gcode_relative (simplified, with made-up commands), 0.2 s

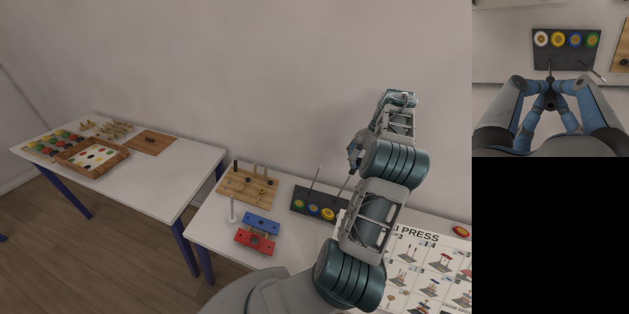R 301 -537 279, 0 0 -100, 100 -2 0, 15, tips 0 -17 157, 17 0 157, 0 17 157, -17 0 157. Base. Camera 17 128 761, 70 -32 -64, -41 -91 0

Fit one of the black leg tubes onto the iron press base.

G91 G1 X-0.4 Y-1.0 Z-8.4 A0.0 B0.0 C0.0 S0.3
M100 (thumb) 0.0 -3.0 1.0
M100 (index) 4.1 -1.0 1.8
M100 (middle) 0.0 4.9 2.9
M100 (ring) -3.1 -1.0 1.8
